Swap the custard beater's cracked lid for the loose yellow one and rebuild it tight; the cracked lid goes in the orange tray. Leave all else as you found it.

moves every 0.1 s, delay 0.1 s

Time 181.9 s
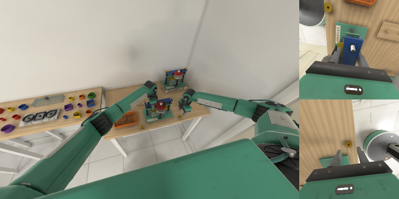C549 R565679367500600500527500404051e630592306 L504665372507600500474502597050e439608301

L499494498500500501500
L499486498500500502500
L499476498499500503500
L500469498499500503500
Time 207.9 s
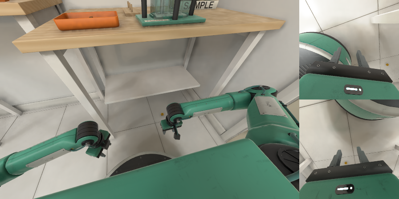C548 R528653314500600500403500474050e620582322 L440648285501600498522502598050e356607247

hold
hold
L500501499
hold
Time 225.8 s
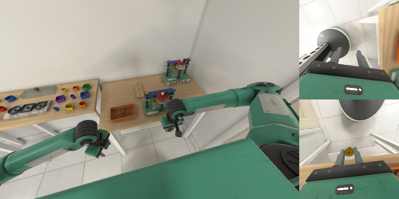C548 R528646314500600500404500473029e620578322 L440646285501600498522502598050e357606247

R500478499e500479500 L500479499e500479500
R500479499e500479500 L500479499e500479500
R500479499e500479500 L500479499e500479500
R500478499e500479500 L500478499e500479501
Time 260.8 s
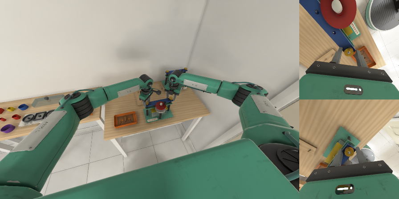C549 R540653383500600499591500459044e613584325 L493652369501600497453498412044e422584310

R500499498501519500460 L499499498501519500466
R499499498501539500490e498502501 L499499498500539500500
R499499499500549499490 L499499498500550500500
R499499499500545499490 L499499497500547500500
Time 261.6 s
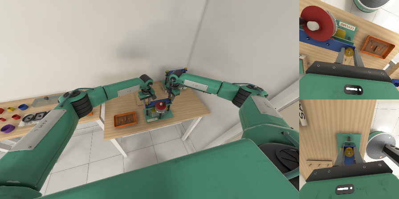C549 R540653383499600499545500411029e613585324 L494652369501600498408500461029e422581311

hold
hold
hold
R499499498500513500500
R499499498500525500500
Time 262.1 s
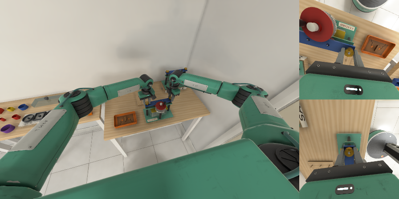C549 R540653383499600499541500409029e613585324 L494652369501600498407500462029e422581310

R499499499500520500500
hold
R499498499500501500490
hold
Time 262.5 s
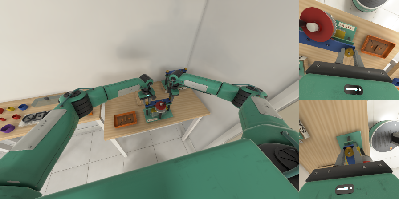C549 R540653383499600499520500402027e613586324 L494652369501600498407500462029e422581311

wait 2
R499498499500513499500
R499498499500525499500
R499498499500521500500
R499499499500510500500
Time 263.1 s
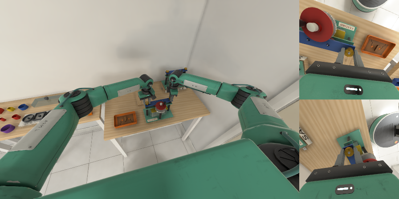C549 R540653383499600499500499400029e612586324 L494652369501600498407500462029e422581311

hold
hold
R499499499500501500522 L498499498500501500522
hold
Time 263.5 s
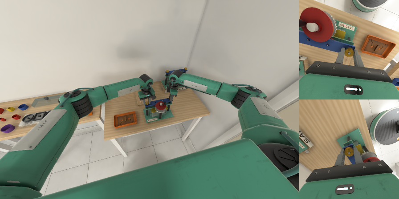C549 R540653383499600499497499400029e612587324 L494652369501600498407500463029e422581311

hold
hold
R500497498 L500497499
R500491498 L500491498
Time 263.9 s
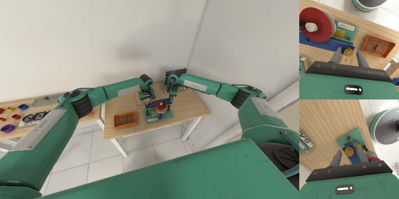C549 R540653383499600499496499400051e613587324 L494652369501600497407500463051e422581311

R500483499 L499483498
R500473499 L498474498
R502466498500500500530 L497467497500500500529
R510465497e509483499 L490465493
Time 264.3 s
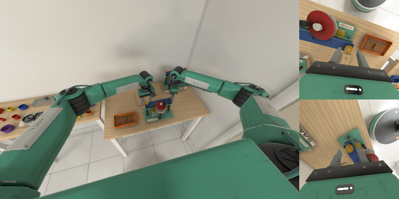C549 R540646383499600499496499400051e613585324 L493646369501600498407500463051e421578311

R520467497 L483467488
R527472497 L476472484
R530478496 L473477482
R526484497 L477484485
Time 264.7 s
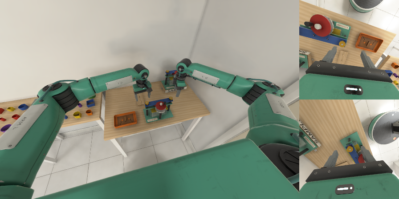C549 R550632383499600499496499400081e620578322 L486632364500600498407500464080e411571310

R517489497 L485489489
R508494498 L493495494
L496498498
hold
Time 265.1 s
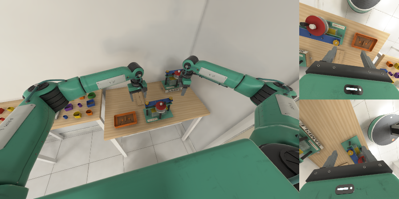C549 R556629382499600499496499400081e625575318 L480628361500600498407500463080e403569308

R499499499
hold
hold
L500499498
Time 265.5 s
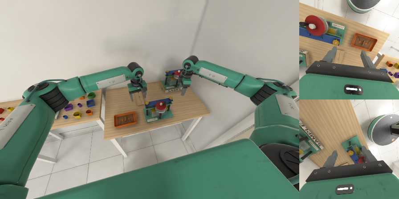C549 R556629382499600499496499400081e625575318 L480628361500600498407499463080e403569308

hold
hold
hold
hold
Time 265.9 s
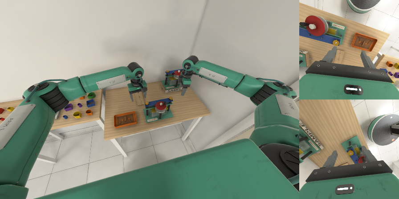C549 R556629382499600499496499400081e625575318 L480628360500600498407499464080e403569308

done
